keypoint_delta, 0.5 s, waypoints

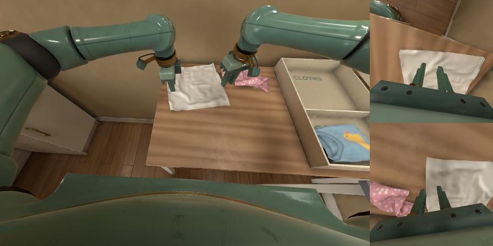R 179 386 384, -7 100 5, -91 -5 -41, 28. L -52 397 376, 7 100 6, -1 -6 100, 28. Base. Head 3 64. Camera 459, 0 90 44, 100 0 0

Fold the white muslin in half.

R502518473483499513520501471 L501511467498501491500498491 B500500500
